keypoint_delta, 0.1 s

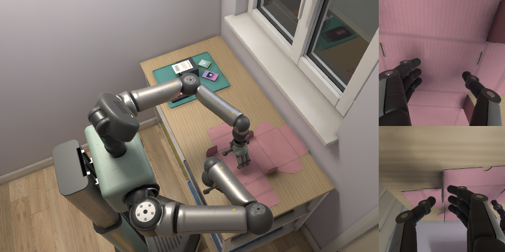R 98 1359 554, 40 90 19, -43 0 91, 24, tips 0 -22 145, 23 20 147, 0 20 147, -23 20 147. L 146 1402 734, 0 100 0, -42 0 91, 85, tips 0 52 146, 23 -50 147, 0 -50 147, -23 -50 147. Base. Camera 2202, -6 83 55, 100 7 0

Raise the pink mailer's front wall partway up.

R510522506499500501503500493t500502500i500497500m500498500r500497500 L501518501500500505502500496t500500500i500500500m500500500r500500500 B500500500
